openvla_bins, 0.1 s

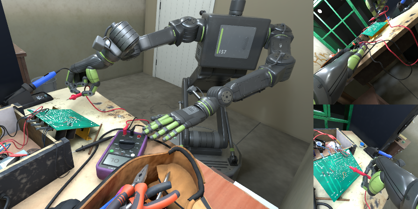R -231 -25 587, -20 94 29, -96 -25 15, 0, tips 18 35 106, 19 55 108, 7 45 63, -10 42 56, -22 42 51. L 31 113 602, -46 87 19, 72 23 66, 29, tips 56 -104 75, 26 -141 100, 5 -153 102, -17 -142 101, -39 -121 88. Camera 358, 7 -88 -47

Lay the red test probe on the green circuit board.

126 134 118 119 143 134 0 128 128 128 128 128 128 128 128 128 128 128 128 128 128 128 128 128 128 128 128 128 36 128 128 128 128 128 128 128 128 128 128 128 128 128 128 128
